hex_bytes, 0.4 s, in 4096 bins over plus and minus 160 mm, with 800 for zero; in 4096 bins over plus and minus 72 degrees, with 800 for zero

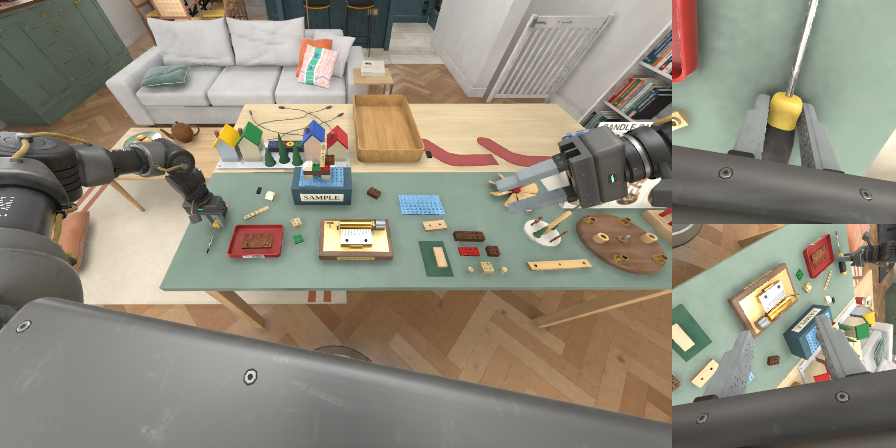R 300 284 261, -70 70 13, -69 -71 12, 56. L -426 652 472, 0 100 0, -100 0 1, 27. Base. Head 10 54. Camera 668, 0 81 58, 100 0 0

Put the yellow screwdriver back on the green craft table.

8008008008008008007E37FE7FB801800800800943800800800800800
